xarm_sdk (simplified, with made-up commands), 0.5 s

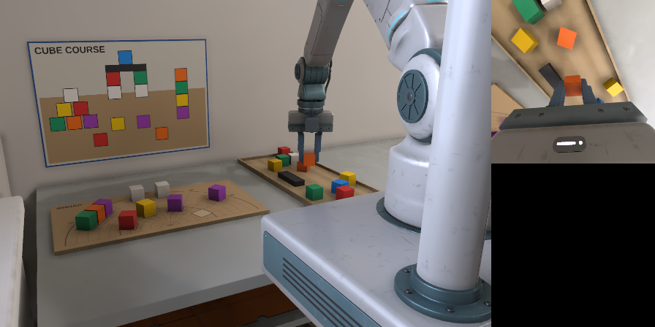R 604 -151 69, 1 0 -100, -46 -89 0, 29. Base. Camera -318 469 382, 87 -41 -29, -43 -90 -1
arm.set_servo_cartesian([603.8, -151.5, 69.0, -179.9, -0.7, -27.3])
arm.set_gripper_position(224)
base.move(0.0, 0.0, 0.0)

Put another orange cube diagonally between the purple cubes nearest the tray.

arm.set_servo_cartesian([571.6, -34.7, 74.1, -180.3, -0.5, -10.8])
arm.set_gripper_position(148)
